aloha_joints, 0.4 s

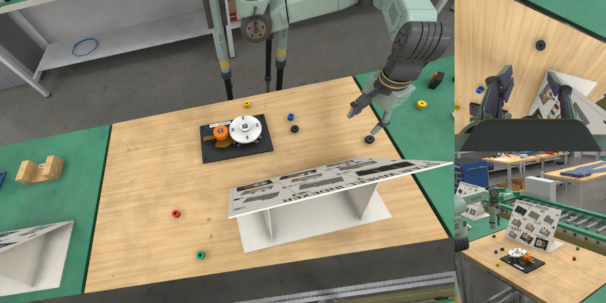R joints -79 104 79 98 74 98 48, 668 231 117, 0 -2 -100, 94 34 -1, 65. Torso joints 609. Base. Camera 1009 -138 674, -50 -6 -86, 13 98 -14
[-1.379, 1.808, 1.375, 1.718, 1.290, 1.719, 0.840, 0.55, 0.609, 0.000, 0.000, 0.000]

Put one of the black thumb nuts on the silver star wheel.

[-1.389, 1.737, 1.467, 1.638, 1.392, 1.661, 0.921, 0.55, 0.609, 0.000, 0.000, 0.000]
